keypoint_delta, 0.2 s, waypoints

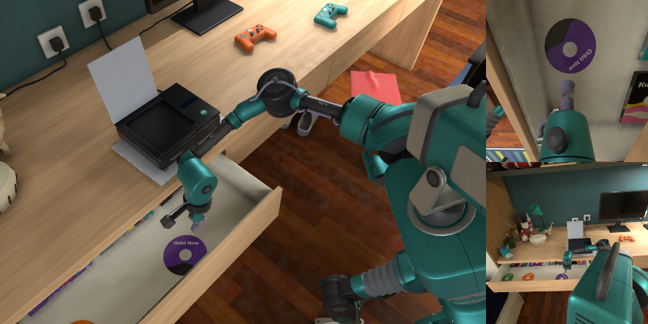R -107 930 503, -10 98 -15, -86 -1 51, 40. Camera 1026, 1 79 61, 100 -2 0

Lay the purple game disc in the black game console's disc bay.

R494519491514501515510503509
